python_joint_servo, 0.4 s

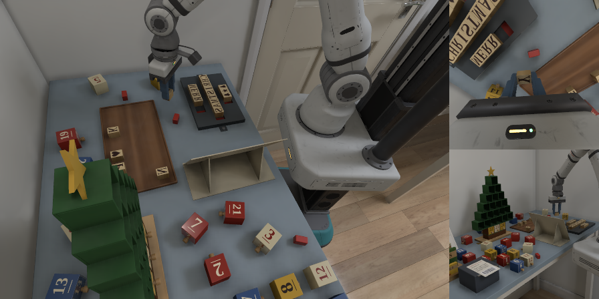R joints 4 26 110 0 44 15, 553 -37 87, 0 0 -100, 33 95 0, 29. Torso joints 434. Base. Camera 463 564 601, -11 -60 -79, -99 4 11
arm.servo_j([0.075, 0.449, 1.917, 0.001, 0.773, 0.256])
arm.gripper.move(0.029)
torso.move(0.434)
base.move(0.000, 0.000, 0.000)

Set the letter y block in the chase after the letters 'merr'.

arm.servo_j([0.106, 0.350, 2.122, -0.003, 0.669, 0.970])
arm.gripper.move(0.000)
